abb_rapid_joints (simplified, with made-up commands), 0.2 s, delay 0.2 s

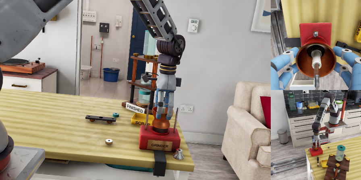R joints 47 41 92 0 46 -48, 643 -450 143, 1 -1 -100, 100 1 1, 67, tips 19 -41 147, 18 42 147, -18 42 147, -18 -41 147. Torso joints 507. Base. Camera -230 -342 454, 96 0 -26, 3 -100 10
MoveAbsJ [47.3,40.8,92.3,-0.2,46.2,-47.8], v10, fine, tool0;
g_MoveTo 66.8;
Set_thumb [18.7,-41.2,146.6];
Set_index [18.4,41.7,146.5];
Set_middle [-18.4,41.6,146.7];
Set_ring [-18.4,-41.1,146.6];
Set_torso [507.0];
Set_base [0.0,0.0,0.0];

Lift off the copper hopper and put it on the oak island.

MoveAbsJ [47.3,36.3,90.3,-0.2,52.6,-47.9], v200, fine, tool0;
g_MoveTo 51.8;
Set_thumb [18.9,-30.6,145.6];
Set_index [18.4,25.3,144.7];
Set_middle [-18.4,27.0,144.9];
Set_ring [-18.4,-24.7,144.7];
